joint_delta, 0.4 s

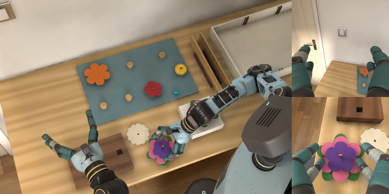R joints 28 44 -61 135 36 -64 105, 357 0 66, 32 56 -76, 87 -50 0, 82, tips 19 -49 131, 19 49 131, -19 41 132, -19 -41 132. L joints 41 78 -12 129 -120 41 -55, 538 246 472, 93 -37 -7, -37 -93 -1, 112, tips 19 66 131, 19 -66 131, -19 -66 131, -19 66 131. Torso joints 680. Base. Camera 150 486 1476, 24 -39 -89, -82 -57 3

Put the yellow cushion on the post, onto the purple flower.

R505499504506506491502501t500500500i500501500m500509499r500492499 B500500500
